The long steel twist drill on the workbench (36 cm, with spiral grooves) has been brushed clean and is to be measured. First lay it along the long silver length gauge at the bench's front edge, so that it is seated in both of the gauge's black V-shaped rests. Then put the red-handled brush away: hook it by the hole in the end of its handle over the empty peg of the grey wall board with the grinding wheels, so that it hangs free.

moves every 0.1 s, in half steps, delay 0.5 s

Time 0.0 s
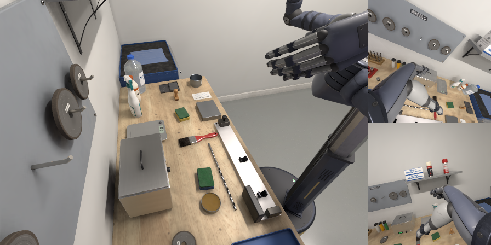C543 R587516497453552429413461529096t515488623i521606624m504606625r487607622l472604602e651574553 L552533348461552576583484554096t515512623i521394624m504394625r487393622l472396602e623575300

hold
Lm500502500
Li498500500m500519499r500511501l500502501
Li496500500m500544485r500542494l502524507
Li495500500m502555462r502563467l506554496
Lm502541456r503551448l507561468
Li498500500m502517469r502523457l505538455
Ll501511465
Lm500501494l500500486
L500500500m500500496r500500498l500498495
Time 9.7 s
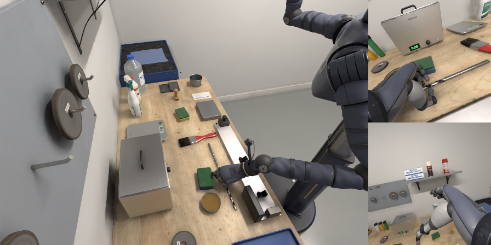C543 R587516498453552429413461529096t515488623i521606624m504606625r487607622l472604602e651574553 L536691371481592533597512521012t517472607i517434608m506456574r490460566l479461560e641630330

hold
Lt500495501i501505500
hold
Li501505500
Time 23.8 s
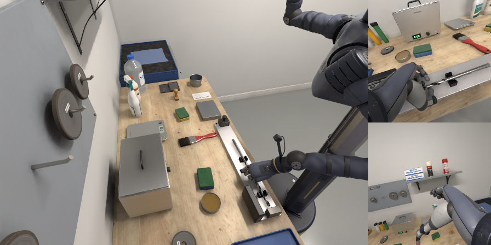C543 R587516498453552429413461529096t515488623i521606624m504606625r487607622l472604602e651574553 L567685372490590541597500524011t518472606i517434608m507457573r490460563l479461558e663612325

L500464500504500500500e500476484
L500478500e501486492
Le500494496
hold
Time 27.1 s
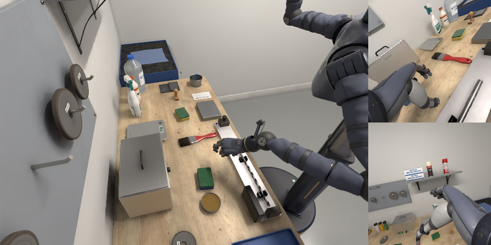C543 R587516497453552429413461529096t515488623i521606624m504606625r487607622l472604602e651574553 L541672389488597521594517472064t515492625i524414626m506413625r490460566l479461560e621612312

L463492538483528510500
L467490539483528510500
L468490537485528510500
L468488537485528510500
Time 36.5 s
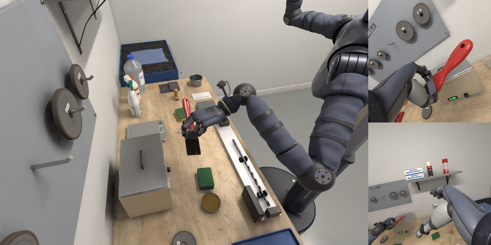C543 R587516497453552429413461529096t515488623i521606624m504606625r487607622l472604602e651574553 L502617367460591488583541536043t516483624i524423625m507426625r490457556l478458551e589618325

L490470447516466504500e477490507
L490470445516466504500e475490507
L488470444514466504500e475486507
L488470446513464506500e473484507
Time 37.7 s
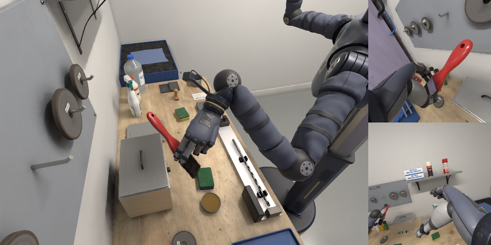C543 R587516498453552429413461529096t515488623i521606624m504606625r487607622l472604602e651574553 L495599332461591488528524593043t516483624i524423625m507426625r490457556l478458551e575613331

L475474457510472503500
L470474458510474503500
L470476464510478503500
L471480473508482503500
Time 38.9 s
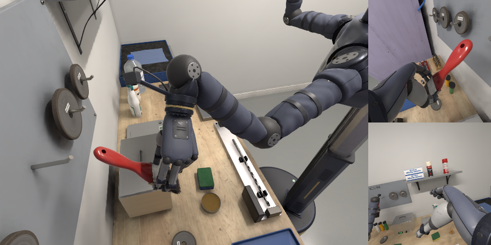C543 R587516498453552429413461529096t515488623i521606624m504606625r487607622l472604602e651574553 L481585308463592488475502597043t516483624i524423625m507426625r490457556l478458551e553596347

hold
L498496500
L492492499498500498500
L484488498498500496500
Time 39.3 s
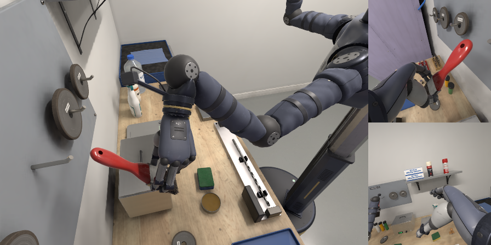C543 R587516497453552429413461529096t515488623i521606624m504606625r487607622l472604602e651574553 L480585308462592488475502597043t516483624i524423625m507426625r490457556l478458551e552595348

L480484500499500494500
L478484500499500494500
L478486500498502496500
L482492498
L488496499500500498500
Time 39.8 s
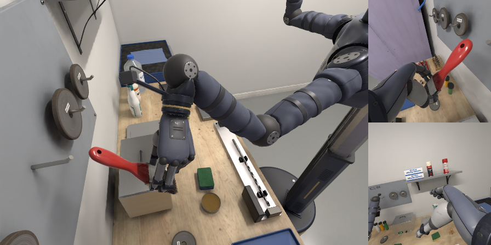C543 R587516497453552429413461529096t515488623i521606624m504606625r487607622l472604602e651574553 L480584308462592488475503597043t516483624i524423625m507426625r490457556l478458551e552594348

L492500499
L496502500
hold
hold
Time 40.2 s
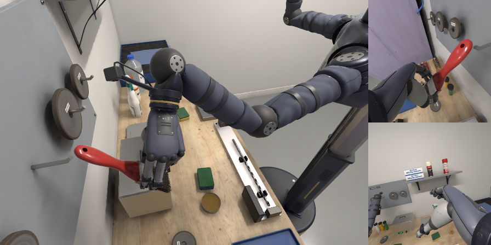C543 R587516498453552429413461529096t515488623i521606624m504606625r487607622l472604602e651574553 L475581307466593487475504597043t516483624i524423625m507426625r490457556l478458551e549586350

Lt505465490m499515496
hold
hold
L496502498500500502500
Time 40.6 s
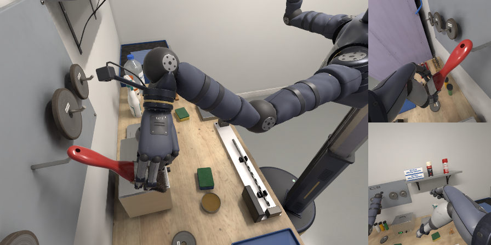C543 R587516497453552429413461529096t515488623i521606624m504606625r487607622l472604602e651574553 L473581307467594487475504597043t516483624i524423625m507426625r490457556l478458551e548584352

L492504497
L490502499
L492500499
L494504497500500498500
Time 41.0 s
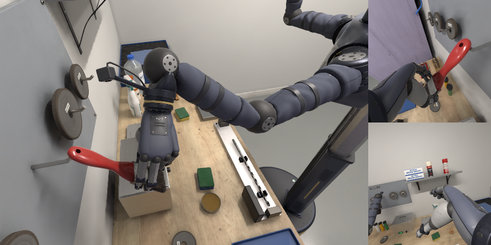C543 R587516497453552429413461529096t515488623i521606624m504606625r487607622l472604602e651574553 L473581307467594487475504597043t517483624i524423625m506426625r490457556l478458551e548584351

L496508496
L498510500500500496500
L496510502501500494500
L492504503501500494500
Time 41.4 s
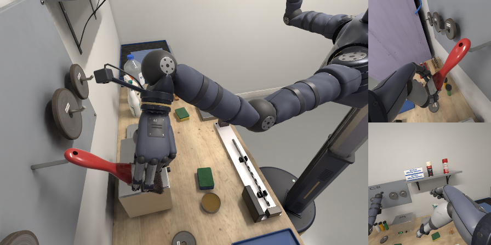C543 R587516497453552429413461529096t515488623i521606624m504606625r487607622l472604602e651574553 L471582306467593487475504597043t517483624i524423625m506426625r490457556l478458551e547583352

L490500503500500496500
L490500501500500496500t502465489
L490502497500500496500
L496502496501500494500
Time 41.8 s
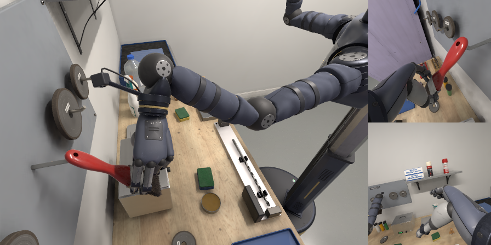C543 R587516497453552429413461529096t515488623i521606624m504606625r487607622l472604602e651574553 L471584306469594488475505597043t517483624i524423625m506426625r490457556l478458551e547582352

L500502496
hold
L500500500500500498500
L500500502
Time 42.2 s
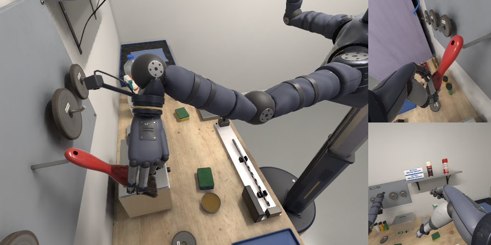C543 R587516498453552429413461529096t515488623i521606624m504606625r487607622l472604602e651574553 L469584306472595488475505597043t516483624i524423625m506426625r490457556l478458551e546578354

hold
hold
hold
L500502500500500504500
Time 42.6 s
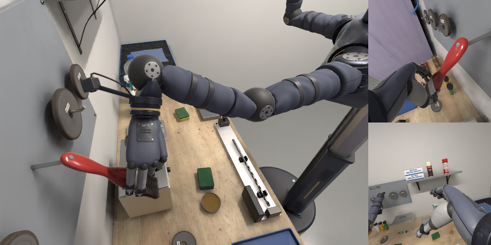C543 R587516497453552429413461529096t515488623i521606624m504606625r487607622l472604602e651574553 L468585305474596488476505597043t515483624i524423625m506426626r490457556l478458551e545576355

L498504500499500508500
L496506498499500510500
L494506497499500512500
L496506500497500512500
L496504500497500510500t504473494i498516497m500512496
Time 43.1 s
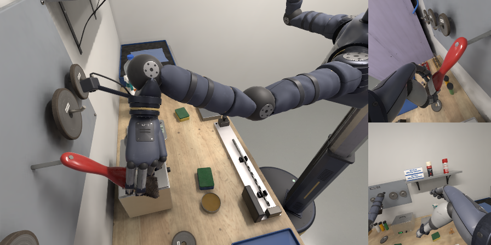C543 R587516498453552429413461529096t515488623i521606624m504606625r487607622l472604602e651574553 L468585306475596488475505597043t515483624i524423625m506426626r490457556l478458551e545575355

Lt501491499i499506499m500504499
Lt500501500i500499500m500499500
Lt500502500i500498500m500497500
Lt500503500i500497500m500496500
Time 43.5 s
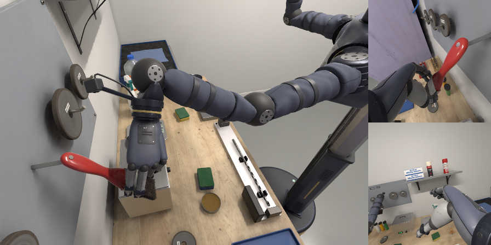C543 R587516497453552429413461529096t515488623i521606624m504606625r487607622l472604602e651574553 L467586305468594487475505597043t515483624i524423625m506426625r490457556l478458551e546580354

Lt500504500i500496500m500495500
Lt500510500i500489500m500489500r500502504l501502502
Li500492500m500490500l501503503
Lt500505500i500496500r500502507l500501504
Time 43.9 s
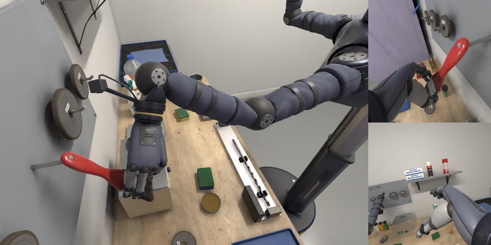C543 R587516497453552429413461529096t515488623i521606624m504606625r487607622l472604602e651574553 L466587305464592486475505597045t515484624i524422626m506426625r490457556l478458551e547583353

Lr500500504l500501503
L502500500r500500502
L504498500r500500502l500500502
L508494503
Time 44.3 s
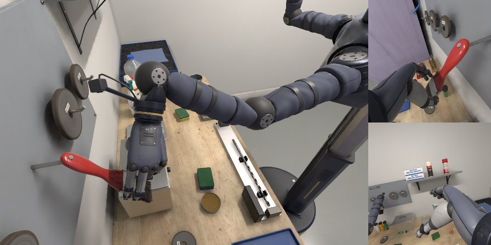C543 R587516497453552429413461529096t515488623i521606624m504606625r487607622l472604602e651574553 L467587305464592486475505597057t515490624i524416626m506419626r490457556l478459552e547583353

L516488504r500500502l501500502
L524484505r500500502l501500502
L532480506
L537478508t500504500i500495500m500495500r500501501l500500502
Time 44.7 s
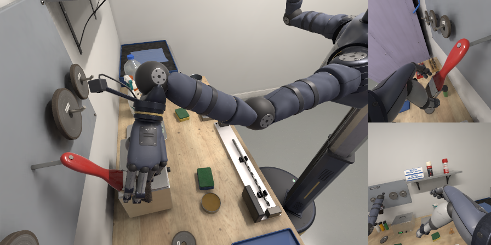C543 R587516497453552429413461529096t515488623i521606624m504606625r487607622l472604602e651574553 L467587305464592486475505597068t515495624i524412626m506412625r490459562l478461556e547583353

L545480509l500500501
L555486512t500504500
L564492519e517546496
L574498522e503560541
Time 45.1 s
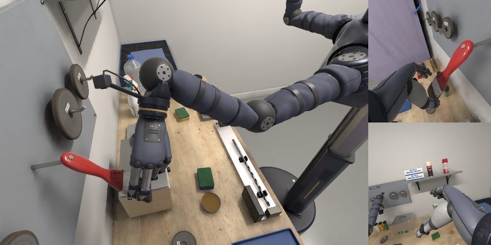C543 R587516498453552429413461529096t515488623i521606624m504606625r487607622l472604602e651574553 L469585306464592486475505597068t515495624i524412626m506412625r490459565l479461558e548585352

L584504524e495566578
L588508526e496560586
L582508525e500544572
L570508518e502532557
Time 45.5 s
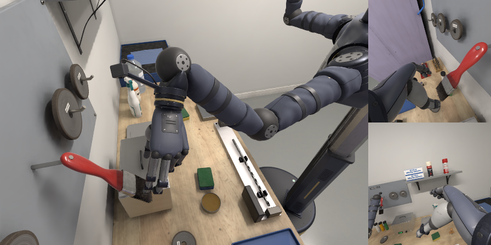C543 R587516498453552429413461529096t515488623i521606624m504606625r487607622l472604602e651574553 L479581308464592486475505597076t515498624i524407626m506408625r490460566l479461560e551591349

L549508512e502520538
L530506505e501510522
L514502504
hold
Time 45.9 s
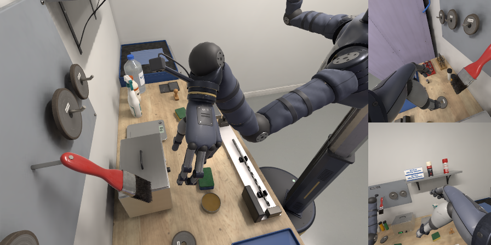C543 R587516497453552429413461529096t515488623i521606624m504606625r487607622l472604602e651574553 L496581313463592486475504597077t515499624i524407626m506407625r490460566l479461560e551603361

hold
hold
hold
hold
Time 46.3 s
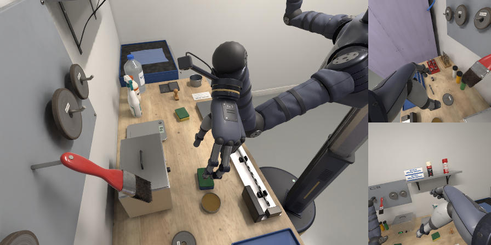C543 R587516497453552429413461529096t515488623i521606624m504606625r487607622l472604602e651574553 L507582316464592486475505597077t515499624i524407626m506407625r490460566l479461560e551609369

hold
hold
L500500500
hold
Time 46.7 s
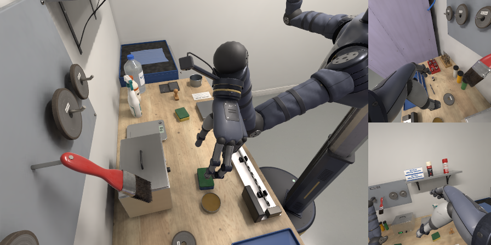C543 R587516498453552429413461529096t515488623i521606624m504606625r487607622l472604602e651574553 L508582316464592486475505597077t515499624i524407626m506407625r490460566l479461560e552609370

hold
hold
hold
hold
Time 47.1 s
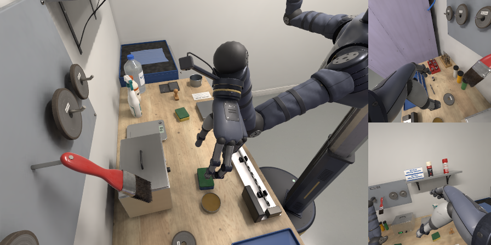C543 R587516497453552429413461529096t515488623i521606624m504606625r487607622l472604602e651574553 L508582316464592486475505597077t515499624i524407626m506407625r490460566l479461560e551609370

hold
hold
hold
hold
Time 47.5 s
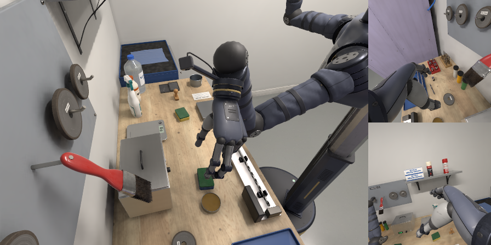C543 R587516498453552429413461529096t515488623i521606624m504606625r487607622l472604602e651574553 L508582316464592486475505597077t515499624i524407626m506407625r490460566l479461560e551609370

done
